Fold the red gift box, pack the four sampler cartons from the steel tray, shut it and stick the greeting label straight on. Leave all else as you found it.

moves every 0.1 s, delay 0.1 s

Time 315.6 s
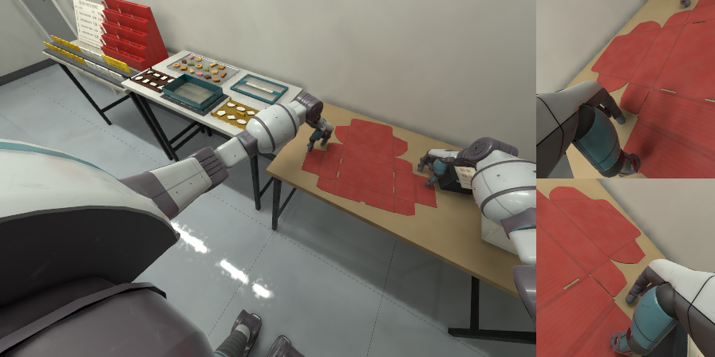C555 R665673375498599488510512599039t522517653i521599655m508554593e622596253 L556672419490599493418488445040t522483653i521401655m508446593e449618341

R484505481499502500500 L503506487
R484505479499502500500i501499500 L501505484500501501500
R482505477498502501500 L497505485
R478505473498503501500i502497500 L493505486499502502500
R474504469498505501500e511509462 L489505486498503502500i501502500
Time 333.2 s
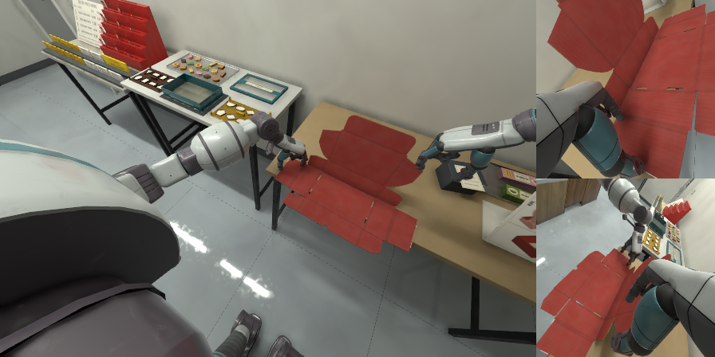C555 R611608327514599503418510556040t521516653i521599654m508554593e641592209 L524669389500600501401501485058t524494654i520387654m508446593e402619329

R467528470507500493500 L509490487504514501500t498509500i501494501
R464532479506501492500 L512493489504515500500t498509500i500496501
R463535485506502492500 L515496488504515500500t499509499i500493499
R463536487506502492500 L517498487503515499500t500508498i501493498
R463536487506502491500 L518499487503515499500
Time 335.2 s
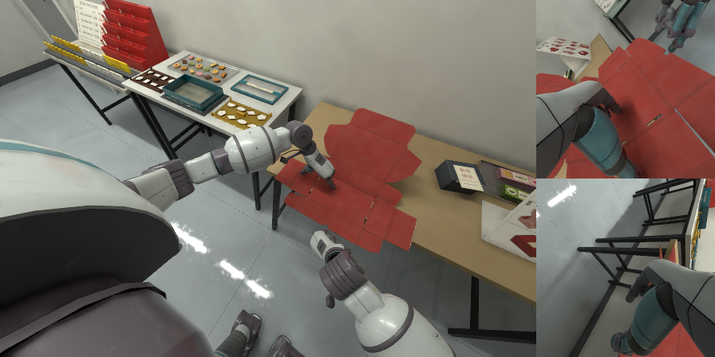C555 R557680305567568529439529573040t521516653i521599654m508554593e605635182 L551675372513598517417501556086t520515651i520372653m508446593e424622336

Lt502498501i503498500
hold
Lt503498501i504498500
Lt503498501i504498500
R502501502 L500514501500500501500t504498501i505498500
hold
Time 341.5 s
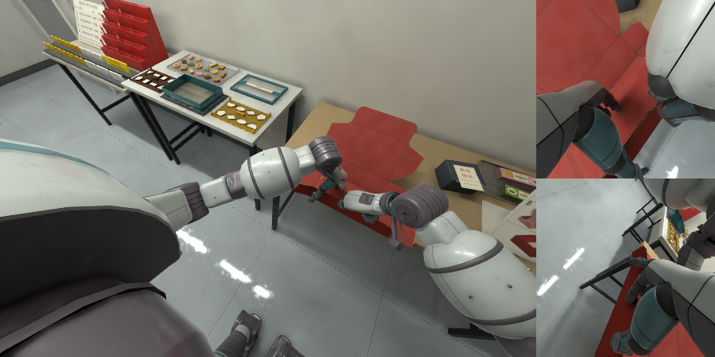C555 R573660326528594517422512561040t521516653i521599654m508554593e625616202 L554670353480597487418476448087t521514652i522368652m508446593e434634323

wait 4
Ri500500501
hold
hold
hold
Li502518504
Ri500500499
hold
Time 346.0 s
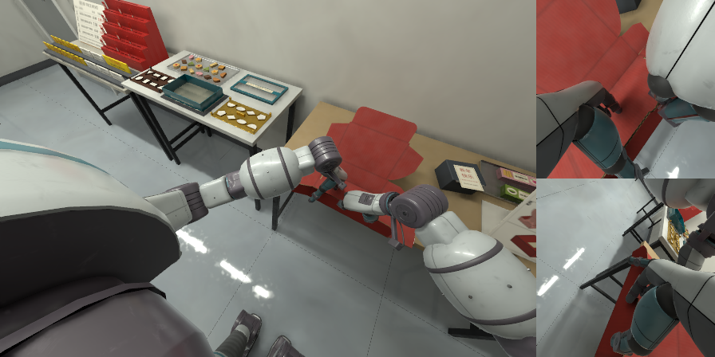C555 R573660326528594517422512561040t521517653i521599655m508554593e625616202 L554670353481597488418477448085t521514652i522372653m508446593e434635323

R506506472493496507500 L499514503496503506500
R517506461492496508500 L501515505497504507500
R528504458492497506500i501500500 L501517505497504507500
R540503458494499504500
R545503463496500503500
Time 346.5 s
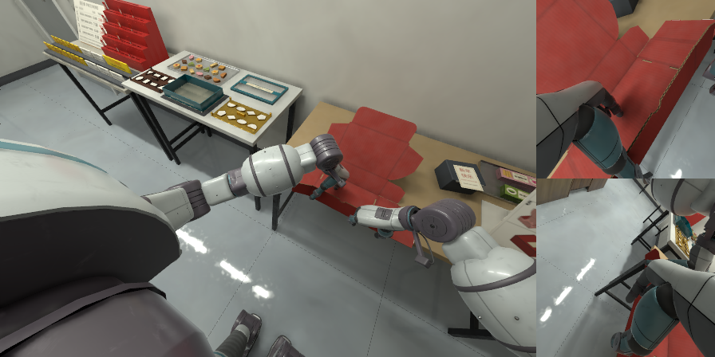C555 R582662308518598508418510556040t521517653i522599655m508554593e633607186 L556670356481598490414478453080t522514652i521382656m508446593e435634325

R544504473
R540503485498500501500 Li502505501
R535503501 Li502504501
R532502515
R530501524 Lt499499500i502503501
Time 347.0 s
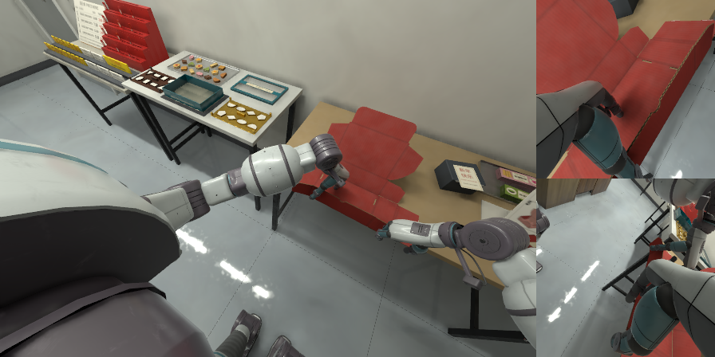C555 R600663301516598506418510556040t521517653i522599655m508554593e637598176 L556670356481598490414478453080t522514652i522382656m508446593e435634325

R529500528 L496517500
R522500532
R515500536e499506533 Li502502500
R504501538i499500500 Li502501500
R496500539 Lt500501500i502500500
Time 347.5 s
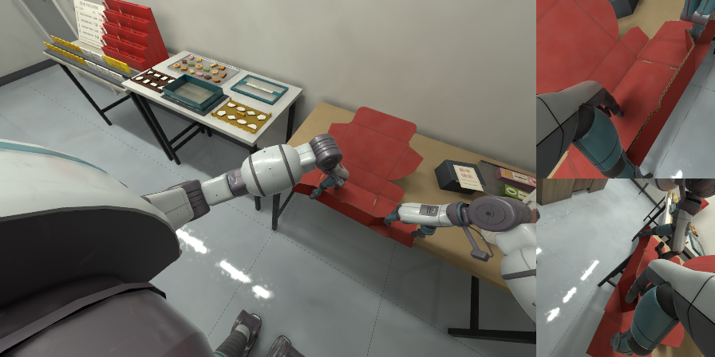C555 R611662317516599506417510556039t521517653i522598655m508554593e637601192 L556670356481598490414478453079t521513652i522381655m508446593e435634325

R484502535
R477501531
R469502523i499505500 Lt500498501
R466501515i499505500 Lt500497501
R468502506
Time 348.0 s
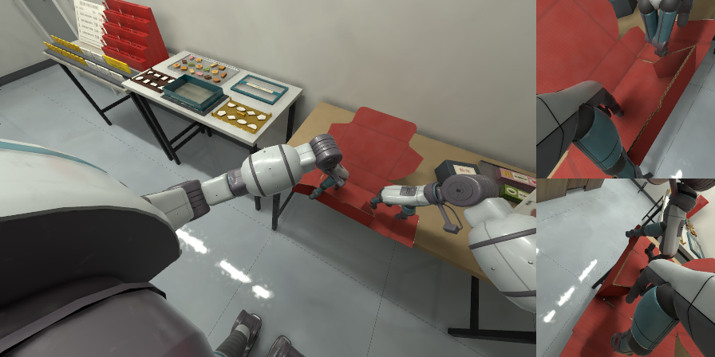C555 R599662330516598506418510556040t521517653i521599655m508554593e633607206 L556670356481598490415478453082t522516651i522381655m508446593e435634325

R474502499 Lt500496501
R478502494
R481502492 Li502502501
R488502494
Ri501500500
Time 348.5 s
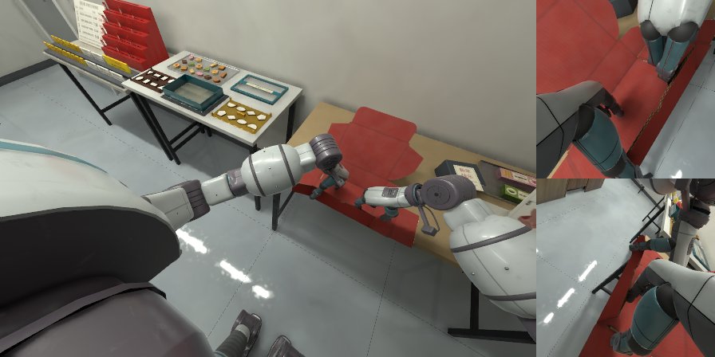C555 R588662327517598506418511556040t521517653i521600655m508554593e631610205 L556670356481598490415478453080t523514652i522381655m508446593e435634325

Li502501500
Lt498498500
Li502500500
Lt497497500
Li502501500
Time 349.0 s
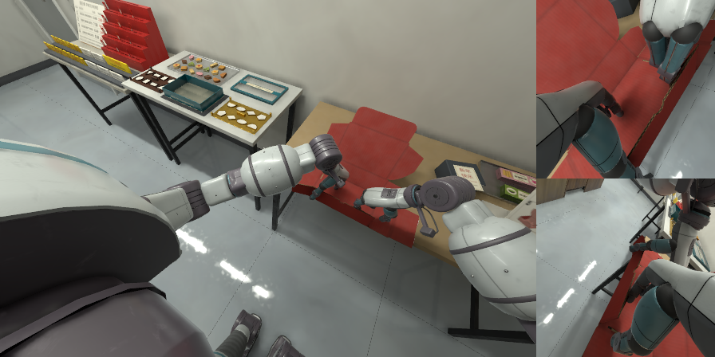C555 R588662327517598506418510556040t521516653i521599654m508554593e631610205 L556670356481598490415479452080t523514651i522381655m508446593e435634325

Lt497497501
Lt497496501i502502501
L497517500495501508500
Lt498494500i502503501
Ri502501500 L497517500t498495500i502503501
Lt497496501
Ri502501501 Lt497497501i502503501
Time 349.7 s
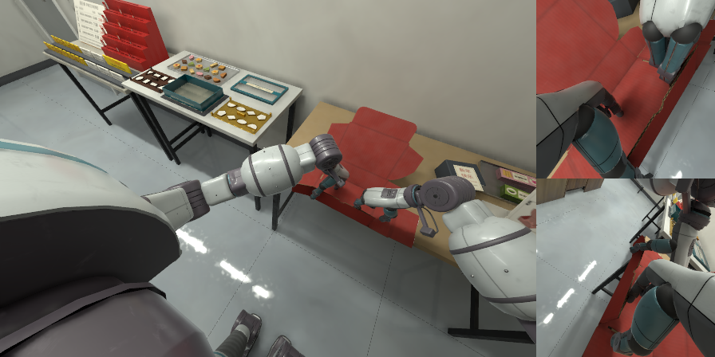C555 R588662327517598506418510557040t521516653i521599655m508554593e631610205 L556670356481598490415479453077t522511652i522381655m508446593e435634325

hold
hold
hold
Lt498497501
Ri501500500
hold
Lt498496500
Ri501500499 Lt498496500i503503501
Lt498497500
hold
hold
hold
Ri502501501 Lt497499500
Li503502501
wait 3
Li503501500
Ri501500500
hold
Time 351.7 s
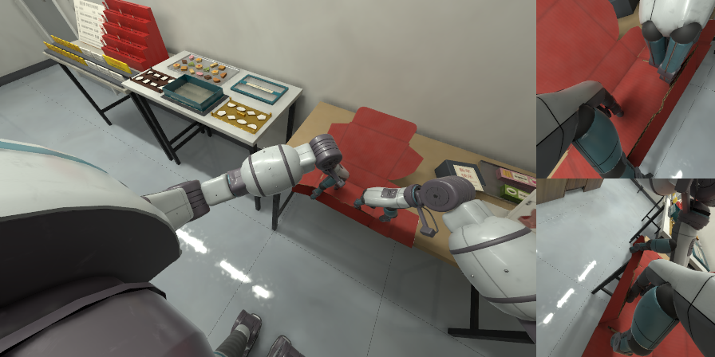C555 R588662327517598506418510557040t521516653i522599655m508554593e631610205 L556670356481598490415479453076t522509652i522380655m508446593e435634325

hold
Li502502501
Li502503501
hold
Lt496499500
hold
hold
Lt497498500i503503501
Ri501501500
Li503504501
hold
hold
Li503505502
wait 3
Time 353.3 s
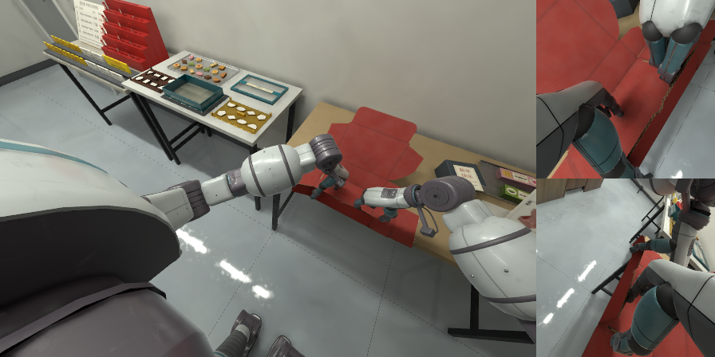C555 R588662327517598506418510557040t521517653i521599655m508554593e631610205 L556670356481598490415479453075t522509652i522381656m508446593e435634325

Li502503500
Li502502500
Li502502500
hold
Ri501500500
Li502504501
Li503504502
Li503505502
Lt498499500i503504501
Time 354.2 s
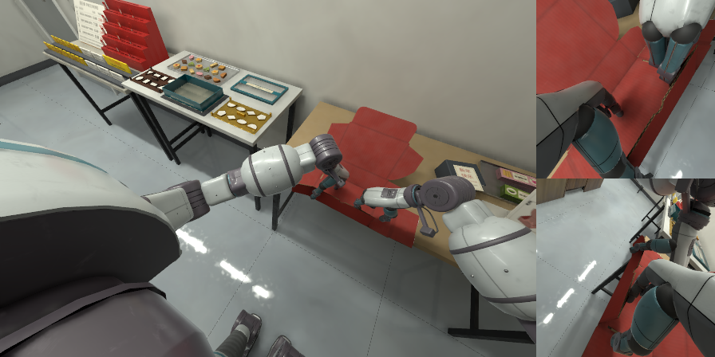C555 R588662327517598506418510557040t521517653i521599654m508554593e631610205 L556670356481598490415478453076t522509652i522381655m508446593e435634325

hold
Li503503501
hold
hold
Li502502501
Li502502500
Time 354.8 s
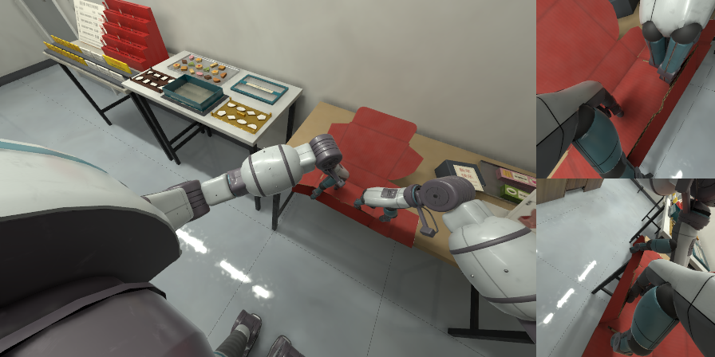C555 R588662327517598506418510557040t521517653i521599654m508554593e631610205 L556670356481598490415479453075t522509652i522381656m508446593e435634325

Li502501500
Lt497499500i502500500
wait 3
Ri501501501
Li503501500
hold
hold
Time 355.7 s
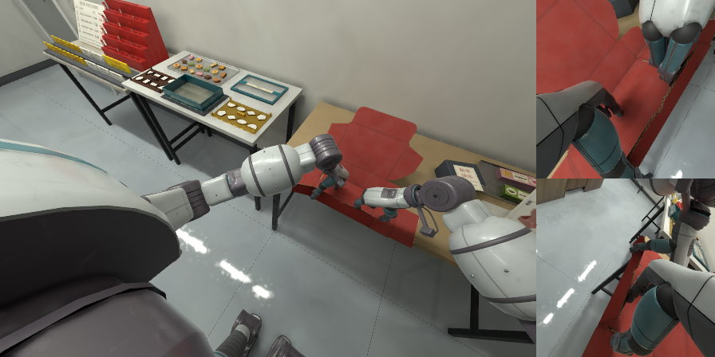C555 R588662327517598506418510557040t521517653i521600655m508554593e631610205 L556670356481598490415478453076t522509652i522380655m508446593e435634325

Li502503502
Li502502501
Ri502500499 Li503502501
hold
Li503501500
hold
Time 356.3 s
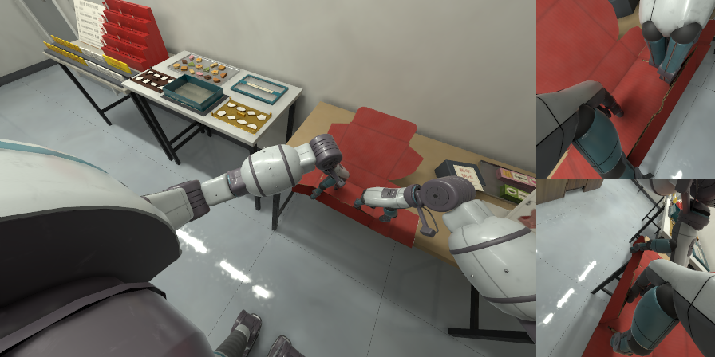C555 R588662327517598506418510557040t521517653i522599654m508554593e631610205 L556670356481598490415478453076t522509652i522381655m508446593e435634325

hold
Li503502501
Li503503502
Li503504502
Ri501501501 Li503502501
